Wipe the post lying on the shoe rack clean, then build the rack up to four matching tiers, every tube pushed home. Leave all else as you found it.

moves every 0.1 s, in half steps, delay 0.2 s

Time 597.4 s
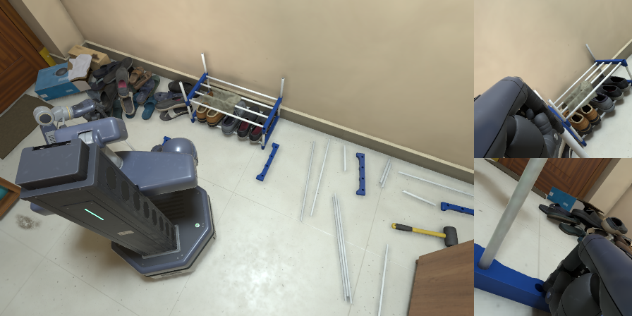C561 R343888466455588517427453549000t521543581i517547624m506544575r490540567l478539560e415807397 L330751444540589520430544444000t521456580i517452624m506456575r490460567l478462560e279785388

Ri497501499 L502508503i500502500
L508508507
Ri497502500 L510506507i500501500
Ri497502500 L508508507
Ri497503500 L505512504
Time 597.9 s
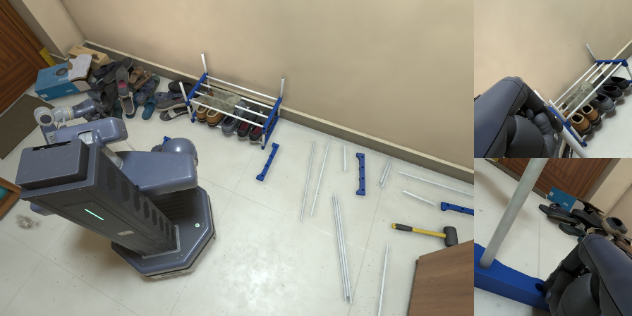C561 R343889466455588517427453549000t521543581i517547624m506544575r490540567l478539560e415807397 L331751445541589520430544444000t521456580i517452624m506456575r490460567l478462560e279785388

Ri496503500 L503514500
Ri496504500 L500518500i500498501
Ri496504500 L500522500
Ri496505500 L503522500
L504522502
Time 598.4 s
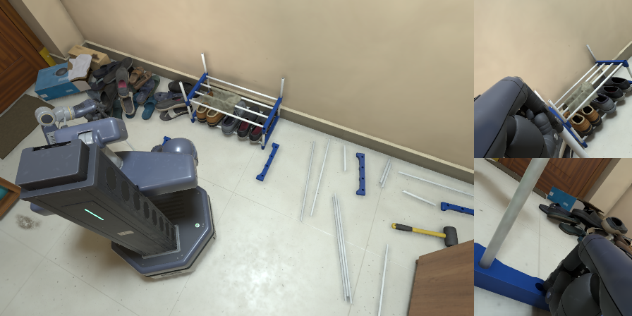C561 R343889466455588517427453549000t521544581i517548625m506544575r490540567l478539560e415807397 L331751445541589521430545444000t521456580i517452624m506456575r490460567l478462560e280785388

Ri496505500 Li500503499
Li500504499
Ri495505500 L504522505497500502500
Ri495505500 L504526502497488502500i501505498
Ri495506500 L504530502497476502500
L504530502495470504500
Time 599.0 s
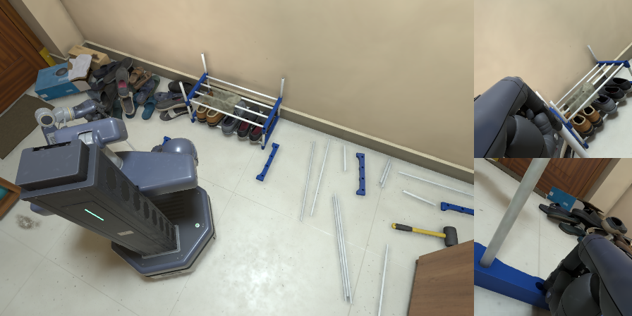C561 R343889466456588517427453549000t521544581i517549625m506544575r490540567l478539560e415808396 L331752445541588522432546443000t521456580i517450625m506456575r490460567l478462560e280786387

L504530502494474502500
Ri495506500 L504530505494496502500
L502530506494518505500
L503530508494530505500e498498504
L503530508495534504500
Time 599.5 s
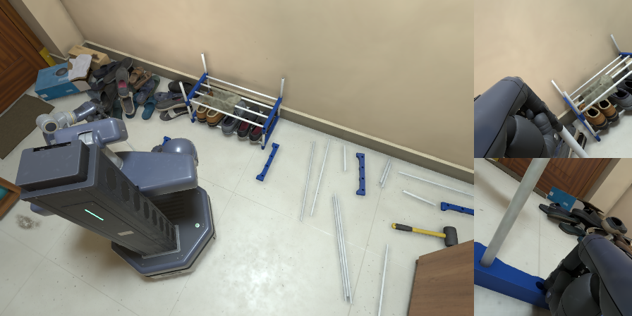C561 R343889466456588517427453549000t521544581i517550625m506544575r490540567l478539560e415807396 L331752444538588528441547434000t521456580i517451625m506456575r490460567l478462560e281789385

L502530506495534504500
L503530508495532504500
L503530508495532504500
Ri495506501 L505530506495530504500i500501500
L504530505495508504500
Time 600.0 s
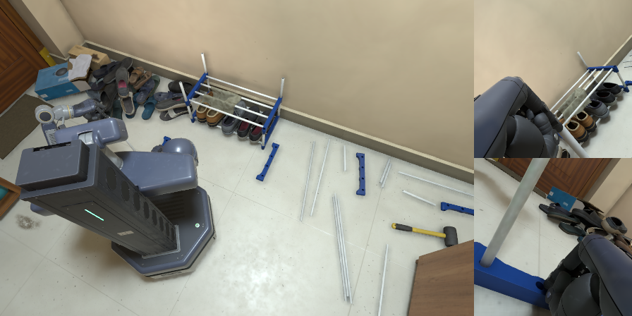C561 R343889466456588517427453549000t521544581i517550625m506544575r490540567l478539560e415808396 L331752445544588516425546454000t521456580i517452624m506456575r490460567l478462560e280785389

L504530502496482505500
Ri495507501 L503530500496470505500i501505498
L504528502495472504500i501507498
L504528502494484502500i501508497
L505528504495494504500i501506498
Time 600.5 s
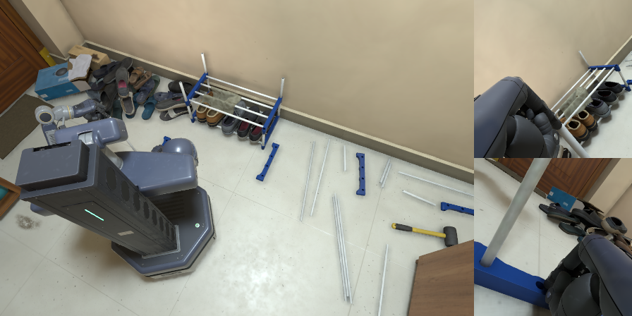C561 R343889466456588517427453549000t521544581i517551625m506544575r490540567l478539560e415808396 L331752445543588520428546449000t521456580i516447626m506456575r490460567l478462560e280785388

Li501508497
hold
hold
Ri496506500 L505524506i501509497
L506520508
L506516508i501508497
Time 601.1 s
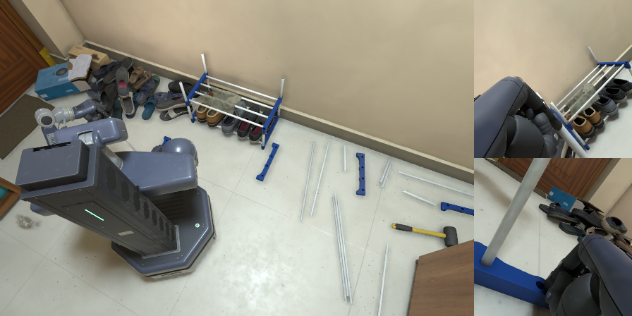C561 R343889466456588517427453549000t521544581i517551625m506544575r490540567l478539560e415808396 L331752445542588522431547445000t521456580i517448626m506456575r490460567l478462560e280787387

L505510506i501509497
L505504506i502509496
L504494505i501508497
L502472503i501504498e484470515
L501450502i499497501e475454524
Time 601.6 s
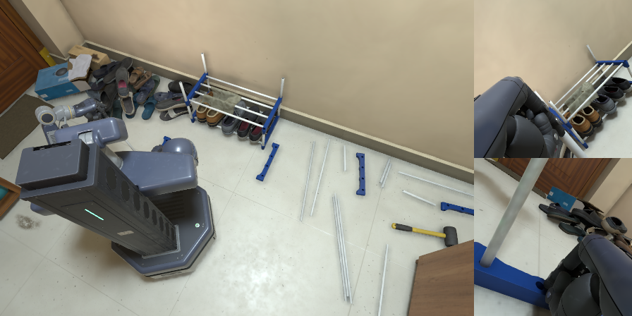C561 R343889466455588517427453550000t521544581i517550625m506544575r490540567l478539560e415808396 L332751446541589520430545444000t521456580i519460622m506456575r490460567l478462560e279785389

L501444502i499497501e478450527
L501448502i499495502
L500470500i499496502
L500492500
Li499497501
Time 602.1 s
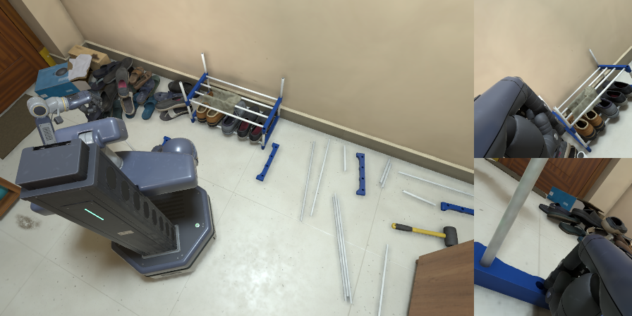C561 R343889466456588517427453549000t521544581i517551625m506544575r490540567l478539560e415808396 L332738446540589520430544444000t521456580i518457623m506456575r490460567l478462560e274774395

Li500498501
hold
Lt500500508i499490503
Lt498508529i497472505
Lt496532543i498459503
Lt495550535i499453497l501499500
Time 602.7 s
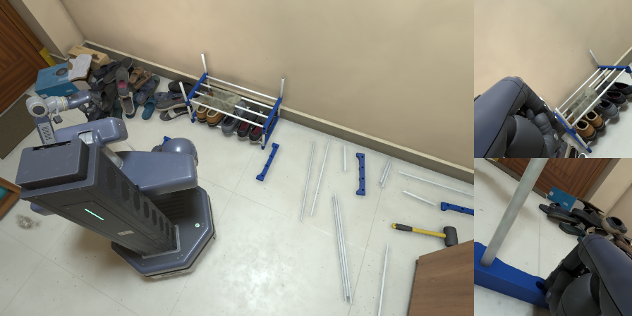C561 R343889466455588517427453549000t521544581i517551625m506544575r490540567l478539560e415808396 L332738446541589520430544444000t521456582i517451625m506456575r490460567l478462560e274773395

Lt496549516i500465495
Lt498529500
Lt499512497
hold
L498502501497500500500t500494501i500504501
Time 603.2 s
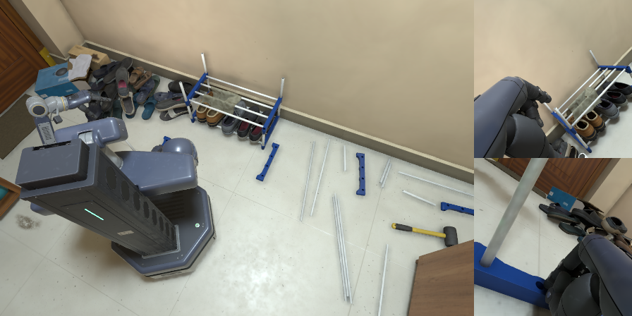C561 R343889466455588517427453549000t521544581i517551625m506544575r490540567l478539560e415808396 L332738446541589520430544444067t515508624i515397625m506456575r490460567l479461560e274773395

L494508505495498496500t500486501i500511502
L487516510494496492500t500485498i500511501
L478526517490494483500t500488495i500513496
L468534524483492478500t500489488i500511491
L463542528482492476500t501489485i501513483
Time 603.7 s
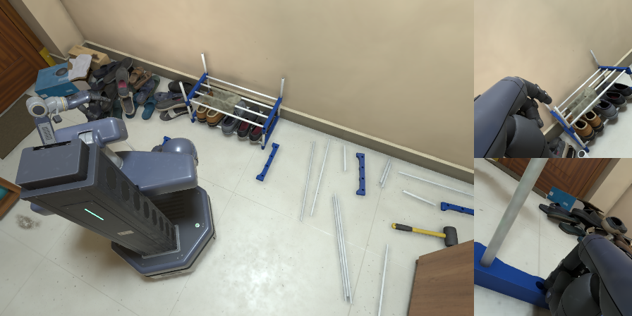C561 R343889466455588517427453549000t521544581i517551625m506544575r490540567l478539560e415808396 L331739447543589518432545442053t515499624i515405626m506456575r490460567l479461560e275775394

L464546525481490474500t501490487i501511486
L464552522479490473500t501488492i501510491
L466556521479490473500t500496499i499500501r500500499
L469560519481490474500t501491498i501508497m500500498r500500498l500500498
L469564516479490476500t501498500i501505499m500500499r500500499l500500499
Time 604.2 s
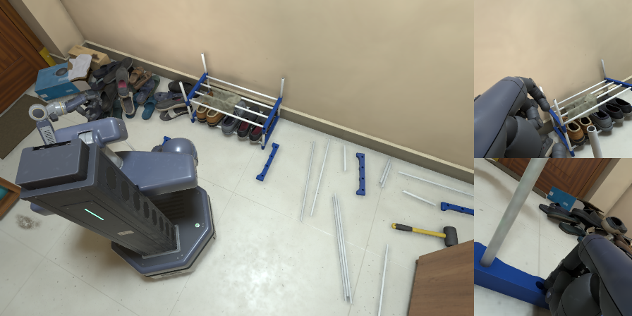C561 R343889466455588517427453549000t521544581i517551625m506544575r490540567l478539560e415808396 L322751453562578507449548429027t516482607i516424608m506456575r490460567l479461560e280786388

L471568512479490476500i500501498
L476570508479490473500t500501500i500501501m500500501r500500501l500500501e527532467
L479574506479490473500t499502500i500503500
L484578502479490476500t500494498i502511497m500500498r500500498l500500499
L489580498479492476500t500499500i500501500m500500501r500500501l501500500
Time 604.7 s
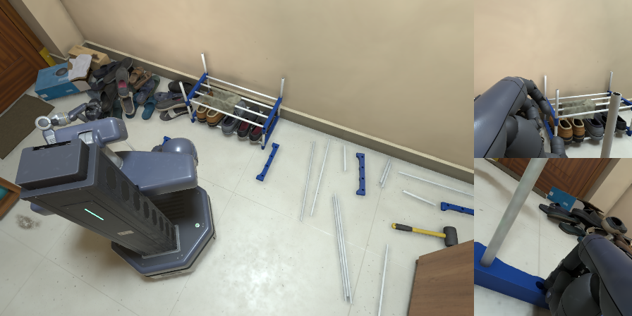C561 R343889466455588517427453549000t521544581i517551625m506544575r490540567l478539560e415808396 L314768456580560501468543416019t517477607i517428607m506456574r490460565l478461559e288796380

L492580496478492474500m500500501r500500501
L496582491478492474500i499495502m500500501r500500501
L500584487478492474500
L504584485478492474500t500501500
L508584481479492476500
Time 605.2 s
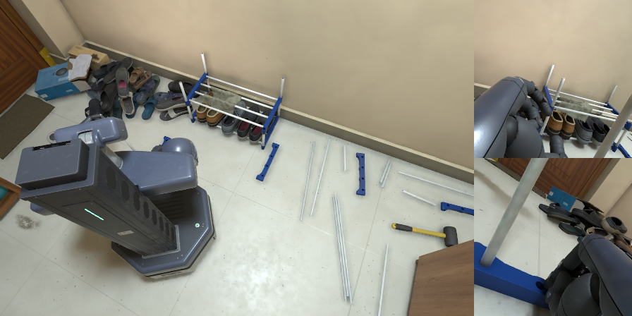C561 R343889466455588517427453549000t521544581i517551625m506544575r490540567l478539560e415808396 L312789455593538498485531406017t517475606i517431608m506457575r490460566l479461559e298804372

L516586478479492476500
L521584474479492473500
Ri496507501 L524580472481494474500
L525574473480494477500
L520556480485496484500
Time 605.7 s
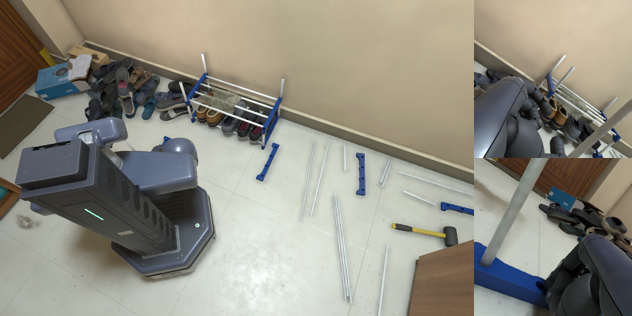C561 R343889466455588517427453549000t521544581i517551625m506544575r490540567l478539560e415808396 L315811450599512500498513401018t517476606i517430608m506457574r490460566l479461559e311810364

L512536486490498490500
L505518494
L502506499499500498500
hold
hold
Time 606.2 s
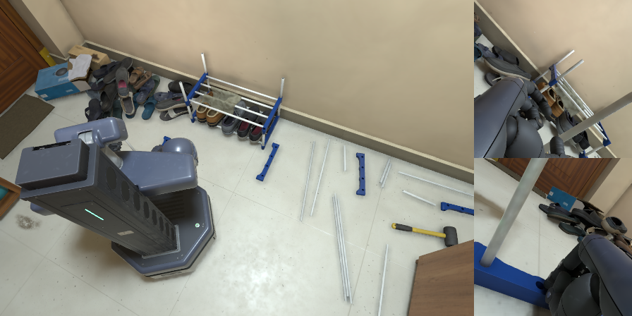C561 R343889466455588517427453549000t521544581i517551625m506544575r490540567l478539560e415808396 L320823445600499503503501400018t517476606i517430608m506457574r490460566l479461559e318811360

L508500501
L518502501
L531504501
L541504501
L543502500
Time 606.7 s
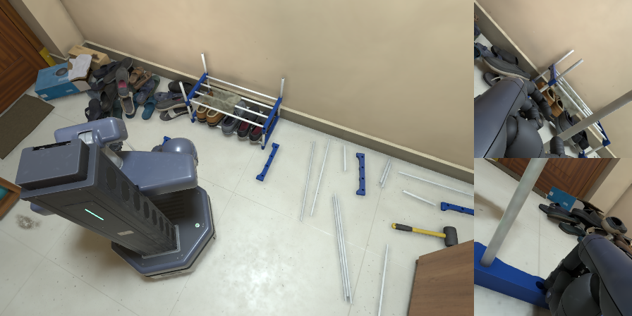C561 R343889466455588517427453549000t521544581i517551625m506544575r490540567l478539560e415808396 L322823445600498503503502400018t517476606i517430608m506457574r490460566l479461559e319811360

L538502501500498500500
L531502501
L526500501
L520500500
L513500500
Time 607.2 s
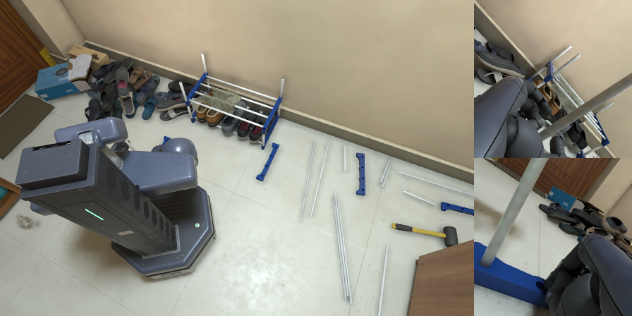C561 R343889466455588517427453549000t521544581i517551625m506544575r490540567l478539560e415808396 L332824445600498503504502400018t517476606i517430608m506457574r490460566l479461559e326812357

L506502501
Ri497506501
hold
Lt501496500i501504500
Lt501495500i501505500
Li501505500
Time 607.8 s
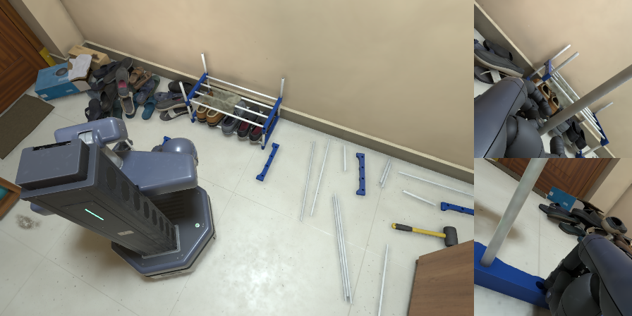C561 R343889466455588517427453549000t521544581i517551625m506544575r490540567l478539560e415808396 L335824445600498504504502400018t517476606i517430608m506457574r490460566l479461559e327812356

Li500505500
Lt500498500i500505500
Li500505500
Lt500497500
Lt500497500i500499500
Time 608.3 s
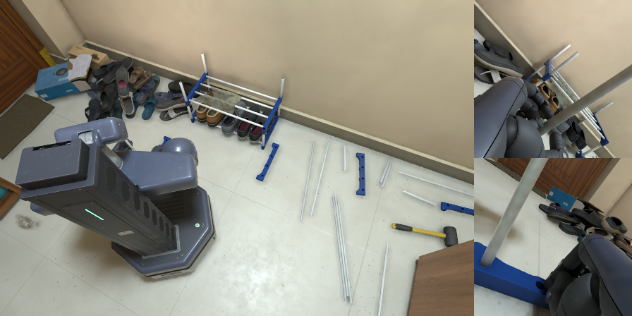C561 R343889466455588517427453549000t521544581i517551625m506544575r490540567l478539560e415808396 L335824445600498504504502400009t518471606i518437608m506457574r490460566l479461559e327812356

Lt500496500
Lt500496500
Lt500496500
Lt500497500
Lt500502499i500501499
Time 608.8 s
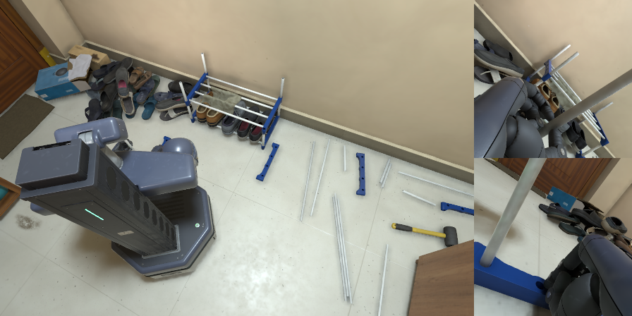C561 R343889466455588517427453549000t521544581i517551625m506544575r490540567l478539560e415808396 L335824445600498504504502400004t518466607i518438608m506457574r490460566l479461559e327812356

Lt500498497i501506497m500500499r500500499l500500499
Lt501490494i502512494m500500497r500500497l500500497
Lt502483490i503517490
Lt503482490i504517490m500500497r500500497
Lt502482489i503518489m500500497r500500497l501500498
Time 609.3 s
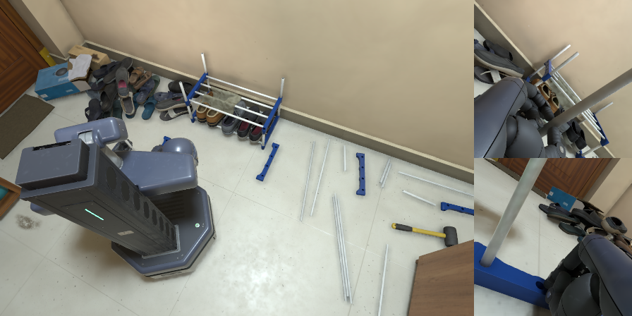C561 R343889466455588517427453549000t521544581i517551625m506544575r490540567l478539560e415808396 L335824445600498504504502400001t518464605i518441607m506457573r490460565l479461558e327812356

Lt502481489m500500497l501499498
Lt503481488m500500497r500500497l501499498
Li503518488m500500497r500500497l500500498
hold
Lt502481487m500500497r500499497l500500498
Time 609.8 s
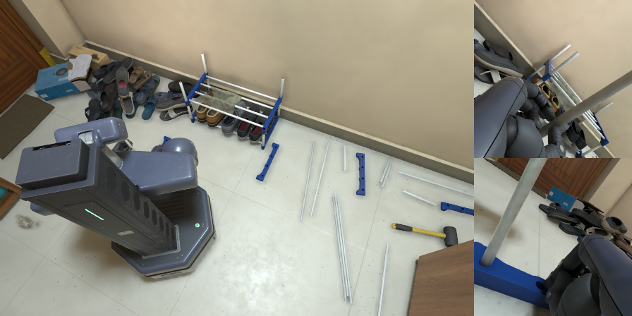C561 R343889466455588517427453549000t521544581i517551625m506544575r490540567l478539560e415808396 L335824445600498504504502400000t518464606i520441608m506457568r490460561l479460555e327812356

hold
L500496500
L500492500m500499498r499499499l500499499
L500488500
L500488500
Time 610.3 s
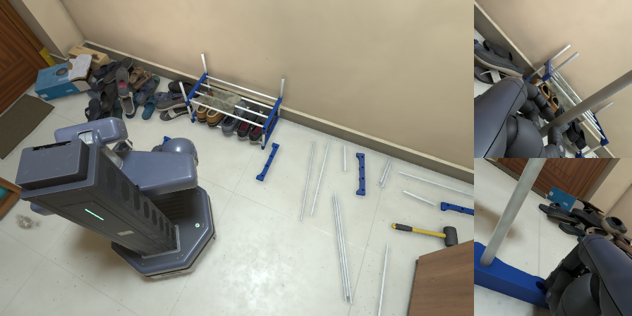C561 R343889466455588517427453549000t521544581i517551625m506544575r490540567l478539560e415808396 L335823445600498503504502400000t518464606i519441608m506456564r491459557l479460552e328812356

L500488500r500498499l500499499
L500488500
L500490500
L501494502
hold
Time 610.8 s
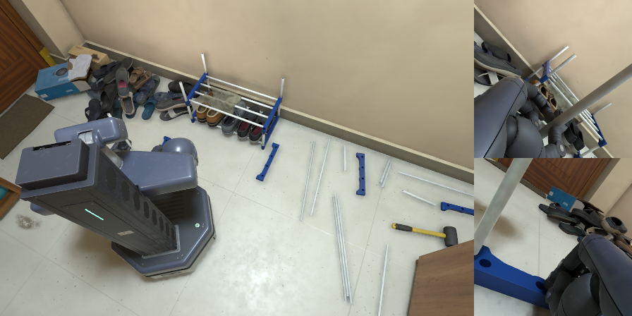C561 R343889466455588517427453549000t521544581i517551625m506544575r490540567l478539560e415808396 L335820445600498504504502400000t518464607i519441608m506455563r490457556l478458551e328812355

L500500500
hold
hold
R506522498
R501512504
R497500510
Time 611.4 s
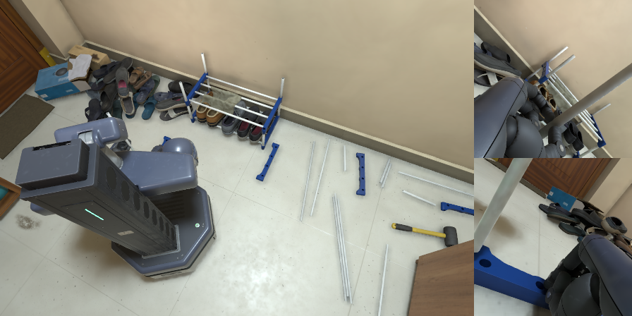C561 R343889466456588517427453550000t521544581i517551625m506544575r490540567l478539560e415808396 L335819445600498504504502400000t518464607i519441608m506455563r490457556l478458551e329812355

R497484512
R497458510 L500498500
R498440504i499499500
R499458498i500496499
Ri501496499
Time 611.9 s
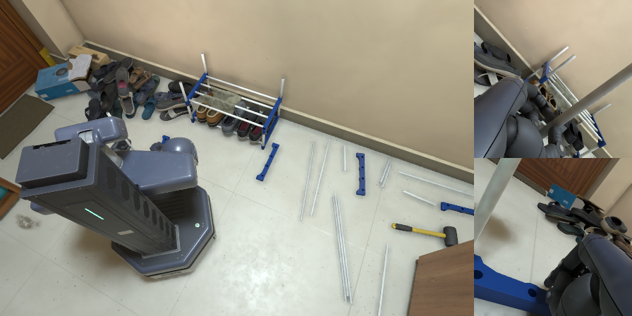C561 R342883468458589516426456551000t521544581i516552626m506544575r490540567l478539560e417809395 L335819445600498504504501400000t518464607i519441608m506455563r490457556l478458551e329812355

hold
R500498500
R500498500
L498500501
R506500495502494499500 L488498511497502502500
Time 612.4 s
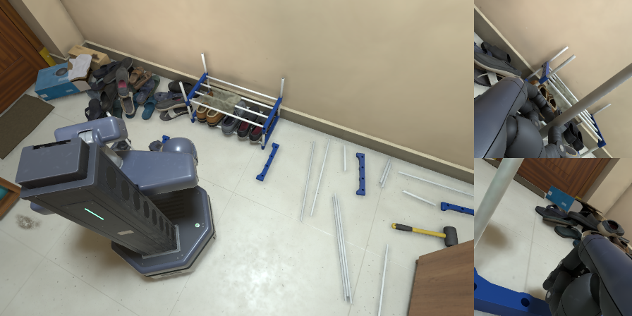C561 R342879468458589516426456551000t521544581i517548625m506544575r490540567l478539560e420810392 L335819445600498504504502400000t518464607i519441608m506455563r490457556l478458551e328812355

R514498492502488496500 L474496525491502504500
R524498489502480493500 L455494544486502508500e431496532
R534500485504472492500 L445492559482504509500e411488545
R538500481504468492500 L460492563479504509500
R541500479503466490500 L495490559479504509500t501481486i503517489m500499500
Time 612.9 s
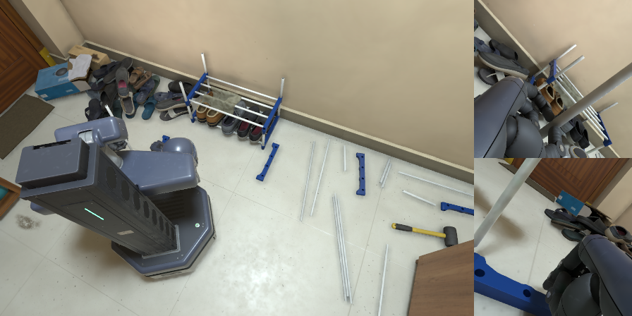C561 R346879466460591513419458541000t521544581i517548625m506544575r490540567l478539560e422810392 L328818453600503501502494400000t518464607i519441608m506455563r490457556l478458551e320812359

R540500480503466490500 L540492550480504510500
R535498483503468490500 L574494542482504509500
R528498487502476493500 L589498535483502508500
R518498491501484494500 L585504529486502508500
R509500496 L563518520489502506500
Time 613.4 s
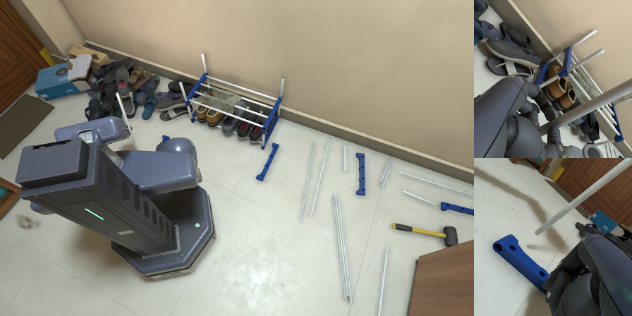C561 R357879461465594505407465513000t521544581i517548625m506544575r490540567l478539560e425810393 L335817467599510495498475403000t518463606i520441608m506455563r490457556l478458551e308808369

L537532512494500502500i503519487
R500500500500500500500 L518534504
L504526499
L500514500
L500504500
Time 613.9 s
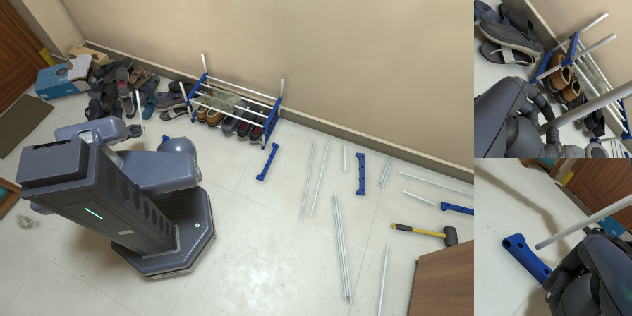C561 R359879460467594503406467508000t521544581i517548625m506544575r490540567l478539560e425810394 L347823471599513493498468405000t516463605i518440609m506455563r490457556l478458551e309808372

hold
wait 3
L500496497
Lt504482488
hold
L500498500
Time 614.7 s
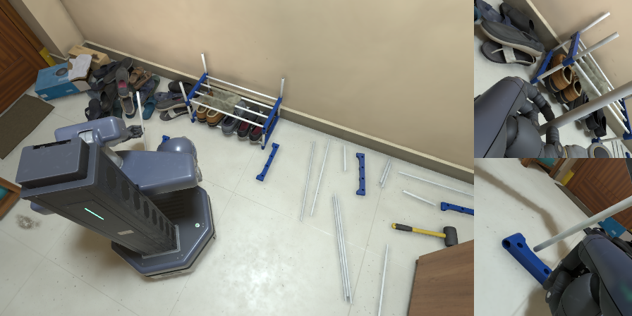C561 R359879460467594503406467508000t521544581i517548625m506544575r490540567l478539560e425810394 L347824471599513494498468405000t516463605i518440609m506455563r490457556l478458551e310808372

hold
hold
L498500501494500499500
L498502504489498498500
L499506506484496499500
L499508506483496498500
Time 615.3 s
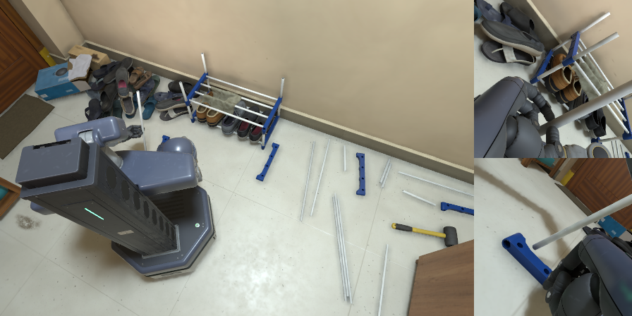C561 R359879460467594503406467508000t521544581i517548625m506544575r490540567l478539560e425810394 L347824471599512493498466406000t516463605i518440609m506455563r490457556l478458551e309808372

L498508504488498497500
L498508501493498500500
hold
L500500500500500500500
Lt504483489i504519486
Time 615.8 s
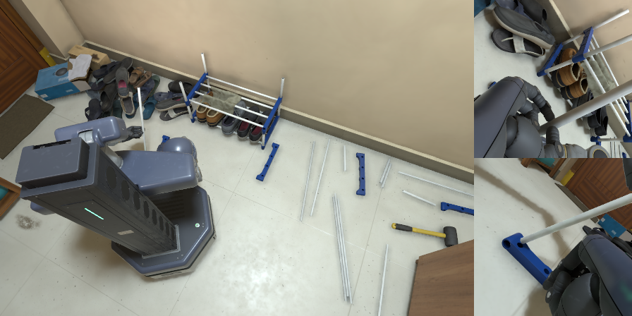C561 R359879460467594503406467508000t521544581i517548625m506544575r490540567l478539560e425810394 L346826472599510495500455411000t516463605i518440609m506455563r490457556l478458551e308807374

hold
hold
L502502499
L503508498
L502510499
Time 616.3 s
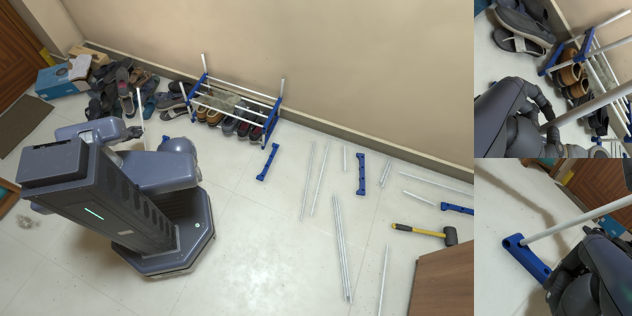C561 R359879460467594503406467508000t521544581i517548625m506544575r490540567l478539560e425810394 L346827472599510495500455411000t517463605i519441609m506455563r490457556l478458551e308807374

L500506500
L500502500
hold
L502500503
L504500505
